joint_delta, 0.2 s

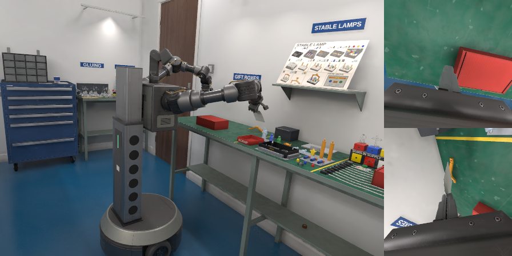R joints 122 59 -114 102 -36 4 35, 659 -329 184, 68 44 -58, -64 -3 -77, 0. L joints 128 8 -129 77 -67 44 -25, 598 159 141, 0 0 -100, 1 -100 0, 0. Torso joints 551. Base. Camera -676 -1403 418, 58 78 -23, 81 -58 7

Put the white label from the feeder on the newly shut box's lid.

R496466521579487422579499 B500500500
